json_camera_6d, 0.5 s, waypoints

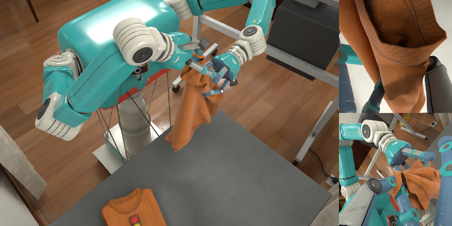R 69 -141 733, 63 -2 77, -54 70 46, 0, tips 0 -3 123, 75 0 122, 0 4 127, -84 0 118. L 95 -72 850, -72 67 -17, 67 74 9, 18, tips 0 18 123, 93 0 112, 0 -14 124, -92 0 112. Base. Camera 1841, 0 -59 -81
{"right": {"position": [0.069, -0.141, 0.733], "rotation": [0.555, 0.710, -0.433, -0.541, 0.704, 0.461], "gripper": 0.000, "thumb": [0.000, -0.003, 0.123], "index": [0.075, 0.000, 0.122], "middle": [0.000, 0.004, 0.127], "ring": [-0.084, 0.000, 0.118]}, "left": {"position": [0.095, -0.072, 0.850], "rotation": [-0.186, 0.050, 0.981, 0.668, 0.738, 0.089], "gripper": 0.018, "thumb": [0.000, 0.018, 0.123], "index": [0.093, 0.000, 0.112], "middle": [0.000, -0.014, 0.124], "ring": [-0.092, 0.000, 0.112]}, "base": [0.000, 0.000, 0.000]}

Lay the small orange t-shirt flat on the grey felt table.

{"right": {"position": [0.069, -0.141, 0.733], "rotation": [0.555, 0.710, -0.433, -0.540, 0.704, 0.461], "gripper": 0.000, "thumb": [0.000, 0.028, 0.094], "index": [0.076, 0.000, 0.122], "middle": [0.000, -0.047, 0.073], "ring": [-0.085, 0.000, 0.118]}, "left": {"position": [0.095, -0.072, 0.850], "rotation": [-0.186, 0.050, 0.981, 0.668, 0.738, 0.089], "gripper": 0.000, "thumb": [0.000, 0.007, 0.123], "index": [0.096, 0.000, 0.108], "middle": [0.000, -0.002, 0.123], "ring": [-0.095, 0.000, 0.109]}, "base": [0.000, 0.000, 0.000]}
